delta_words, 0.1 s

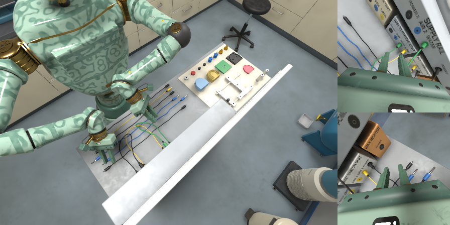R -233 752 109, 20 73 -66, -97 23 -5, 25. L -39 696 293, 61 69 -39, -17 -37 -91, 25. Base. Camera 855, 4 91 42, 100 -4 0

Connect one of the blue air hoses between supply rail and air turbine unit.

R left 13 away 6 tipaway 1 cw 10 tipleft 2 L right 17 down 15 away 36 tipaway 4 ccw 9 tipleft 1 B500500500
